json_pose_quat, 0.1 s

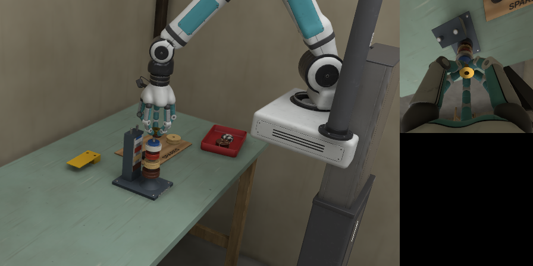R 458 256 211, 0 0 -100, -95 -32 0, 26, tips 0 -19 146, 20 -6 147, 13 18 146, -12 18 146, -19 -7 146. Camera -269 1315 789, 43 -80 -41, -85 -52 12
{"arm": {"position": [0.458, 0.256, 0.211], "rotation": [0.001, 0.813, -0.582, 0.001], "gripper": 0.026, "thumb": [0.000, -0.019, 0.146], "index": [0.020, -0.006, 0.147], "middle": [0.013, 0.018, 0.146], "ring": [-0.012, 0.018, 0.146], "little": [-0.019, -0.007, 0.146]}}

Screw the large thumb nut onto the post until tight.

{"arm": {"position": [0.459, 0.262, 0.206], "rotation": [-0.002, 0.818, -0.575, -0.001], "gripper": 0.011, "thumb": [0.000, -0.009, 0.141], "index": [0.005, -0.001, 0.139], "middle": [0.003, 0.005, 0.139], "ring": [-0.004, 0.004, 0.139], "little": [-0.005, -0.002, 0.138]}}
